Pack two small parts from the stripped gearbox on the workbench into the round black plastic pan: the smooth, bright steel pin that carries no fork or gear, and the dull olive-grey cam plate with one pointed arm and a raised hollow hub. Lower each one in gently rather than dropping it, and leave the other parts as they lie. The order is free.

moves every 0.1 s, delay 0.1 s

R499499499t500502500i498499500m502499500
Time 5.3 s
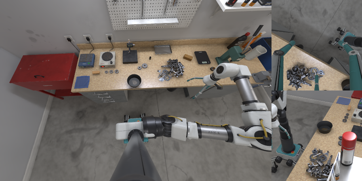C569 R631686326500600500400500493175t500404700i583548700m417548700e633614237

Rt500506500i493496501m507496501
Rt500524505i477487506m523487506
Rt500528506i476486506m524486506
Rt500528504i475486504m525486504
Rt500528502i475486502m525486502
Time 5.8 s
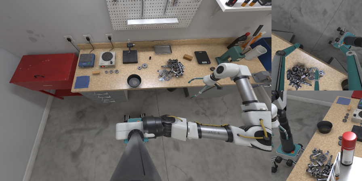C569 R631686326500600500400500493124t500432705i559534705m441534705e633614237

Rt500528500i475486500m525486500
Rt500528498i476486498m524486498
Rt500521497i483490497m517490497
Rt500515496i488493496m512493496
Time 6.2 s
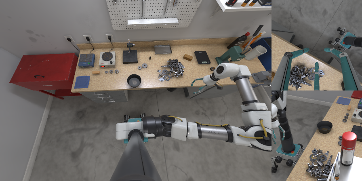C569 R631686326500600500400500493050t500469705i527516705m473516705e633614237

Rt500510496i491495496m509495496
Ri494496496m506496496
hold
hold
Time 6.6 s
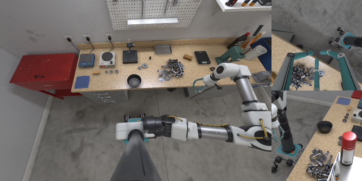C569 R631686326500600500400500493023t500482700i515509699m485509699e633614237

hold
hold
hold
R498497499
R497497498
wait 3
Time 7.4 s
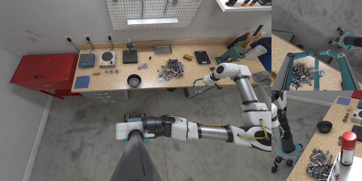C569 R631686326500600500400500493023t500482700i515509699m485509699e633614237

hold
R496503509501496501500
R493508519503492502500
R489515534504486503500
R486521546506482504500
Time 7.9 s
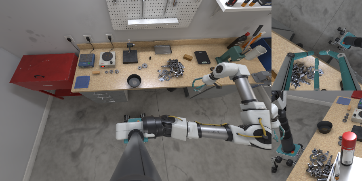C569 R630688331498600502401498486023t500482700i515509699m485509699e634617240

R484525555507478504500
R483528560508476505500
R482529561508476505500
R483529561508476505500
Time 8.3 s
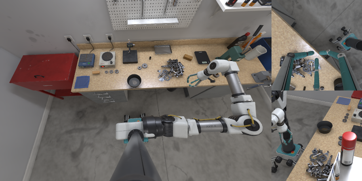C569 R625696349492599507407495462023t500482700i515509699m485509699e639632255

R483529560508476505500e498603563
R483530561508476505500e487597566
R481529563508476505500e479573564
R479528564508475505500e473556564
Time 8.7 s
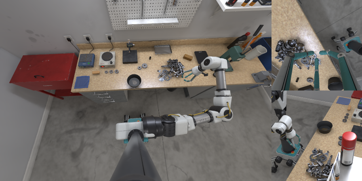C569 R619705368483598512420494440023t500482700i515509699m485509699e636662274

R479529564508475505500
R480529563508475505500
R481530561508475504500
R481532559508476504500
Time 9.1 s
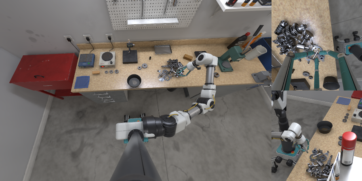C569 R613715387473595514440495421023t500482700i515509699m485509699e627674292

R481536550507480503500
R480540540506485502500
R483538526504491501500
R486532515
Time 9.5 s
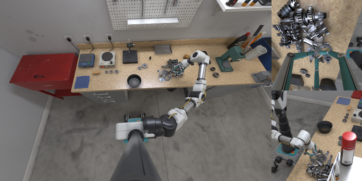C569 R607727401467594514456498410023t500482700i515509699m485509699e618678304

R491520507
hold
hold
hold
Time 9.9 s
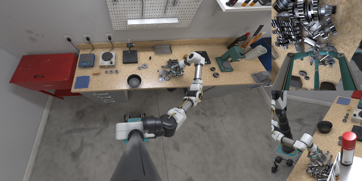C569 R605732404467593514457499410023t500482700i515509699m485509699e617680305

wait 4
R499498498
hold
hold
R497506499
R494513500
R492520501
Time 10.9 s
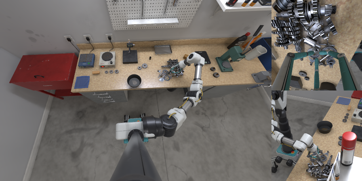C569 R605733404467593514457499410023t500482700i515509699m485509699e617681305

R491522502
R492520501
R492518501
R493515501
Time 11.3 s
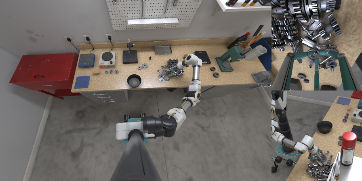C569 R603740404467593514457499410023t500482700i515509699m485509699e615683305

R494512501
R496508500
R497504499500501500500t500500499
hold
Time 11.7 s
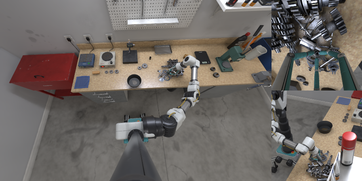C569 R602744405467593514457499410023t500482700i516509699m485509699e615685306

hold
hold
hold
R500498498t500503500i496498500m504498500
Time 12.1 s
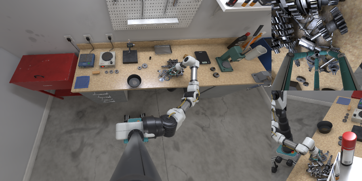C569 R601744405467593514456499410023t500482699i516509699m485509699e615685305

R500498497
Rt500503500i496498500m504498500
Rt500503501i496498500m503498500
Rt500499501i500501500m500501500
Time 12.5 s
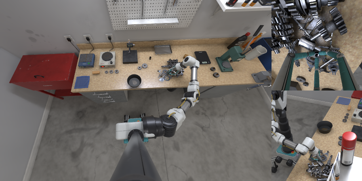C569 R602744405467593514456499410017t500485699i513507700m488507700e615685305

Rt500503499i495497498m505497498
Rt500507497i490494496m511494496
Rt500510496i486492494m514492494
hold
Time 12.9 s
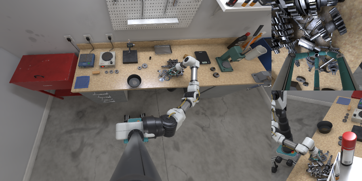C569 R602744405467593514456499410014t500487699i512507699m489506699e615685305

Rt500507498i488494496m511494496
Rt500505499i491495497m508495497
R496494498
R494490498t500505498m509495497
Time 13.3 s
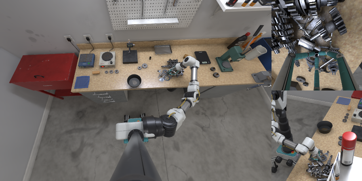C569 R602744405467593514456499410014t500486699i512507699m489506699e615685305

R491484498t500506498m509496497
R490478499
R490469499
R489461498t500507498i489494496m510494496
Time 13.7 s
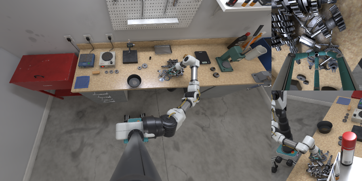C569 R599740405467593515456499410014t500486699i512506699m489506699e615684305

R482454495500500499500t500508497i487494495m512493495
R471452491499501498500t500509497i486493495m513493495e500492505
R455463485498502497500
R442476481497503495500
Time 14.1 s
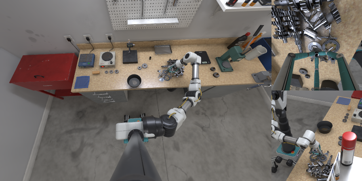C569 R594727403469594514456499410013t500487699i511507699m489506699e616681306

R433489477496503494500
R429495475496503493500
R427497475496503493500
R427498475496503493500
